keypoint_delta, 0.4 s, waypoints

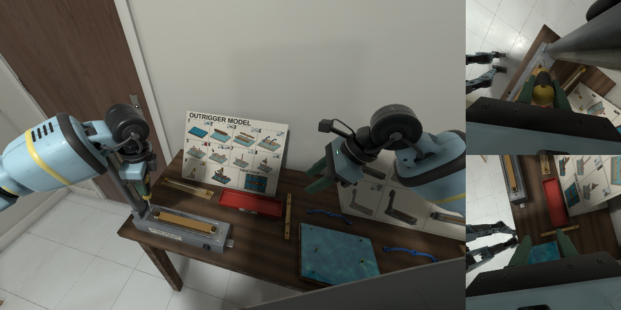R 205 371 325, -44 88 14, 30 0 95, 50. L -253 415 347, -15 99 4, -10 -6 99, 33. Base. Head -10 41. Camera 642, 0 66 76, 100 0 0

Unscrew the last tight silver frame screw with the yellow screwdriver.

R500500500 L501496499510503466486496533 B500500500 E500500
